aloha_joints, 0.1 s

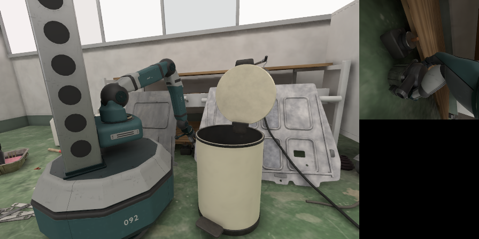R joints -15 63 107 -32 -45, 596 134 82, 33 -35 -88, 64 76 -7, 78, tips 15 1 124, 21 95 125, 4 93 125. Torso joints 17. Camera -90 -776 555, 50 83 -23, 85 -53 -6
[-0.270, 1.099, 1.860, -0.555, -0.788, 0.81, 0.015, 0.001, 0.124, 0.021, 0.095, 0.125, 0.004, 0.093, 0.125, 0.017]

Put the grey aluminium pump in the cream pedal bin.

[-0.269, 1.099, 1.860, -0.555, -0.789, 0.63, 0.017, 0.040, 0.120, 0.020, 0.069, 0.125, 0.004, 0.079, 0.124, 0.017]
